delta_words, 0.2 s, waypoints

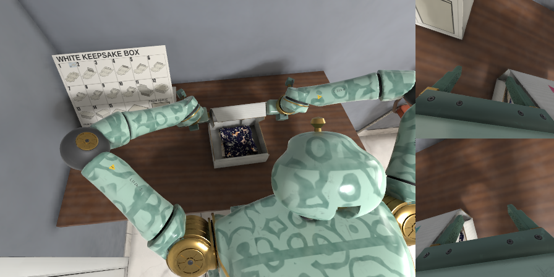R 243 686 513, -10 89 44, 99 8 7, 96. L -70 685 471, 0 90 43, 98 -8 17, 97. Base. Camera 764, -2 87 50, 100 2 0

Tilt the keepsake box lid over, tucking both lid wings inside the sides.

R left 3 near 1 tipnear 5 ccw 2 open 2 L right 3 down 1 near 1 tipnear 4 cw 1 tipright 1 open 2
